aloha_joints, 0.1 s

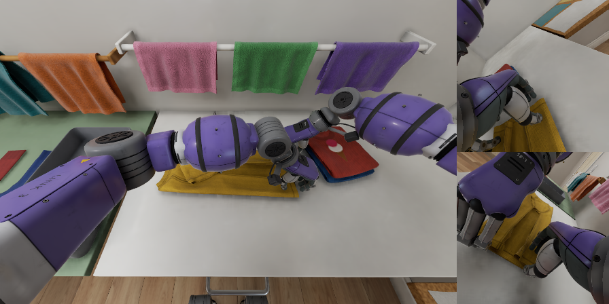R joints 91 51 -76 81 111 -65 -71, 512 -197 837, -1 1 -100, 0 100 1, 36, tips 15 21 124, 21 72 125, 4 72 125, -13 73 121. L joints 91 6 -85 91 68 -55 -8, 393 -194 838, 0 -1 -100, 0 100 -1, 36, tips 15 -21 125, 21 -72 126, 4 -72 125, -12 -73 122. Torso joints 414. Base. Head 0 52. Camera 168 0 1288, 62 0 -78, 0 -100 0
[1.580, 0.100, -1.491, 1.582, 1.191, -0.956, -0.140, 0.38, 0.015, -0.021, 0.125, 0.021, -0.072, 0.126, 0.004, -0.072, 0.125, -0.012, -0.073, 0.122, 1.591, 0.891, -1.331, 1.421, 1.930, -1.133, -1.241, 0.38, 0.015, 0.021, 0.124, 0.021, 0.072, 0.125, 0.004, 0.072, 0.125, -0.013, 0.073, 0.121, 0.414, 0.000, 0.000, 0.000, 0.000, 0.902]

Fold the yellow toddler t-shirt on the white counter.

[1.578, 0.101, -1.491, 1.582, 1.188, -0.955, -0.139, 0.38, 0.015, -0.021, 0.125, 0.021, -0.073, 0.126, 0.004, -0.071, 0.125, -0.012, -0.073, 0.122, 1.589, 0.891, -1.332, 1.421, 1.927, -1.130, -1.239, 0.38, 0.015, 0.021, 0.124, 0.021, 0.073, 0.125, 0.004, 0.072, 0.125, -0.013, 0.073, 0.121, 0.414, 0.000, 0.000, 0.000, 0.000, 0.903]
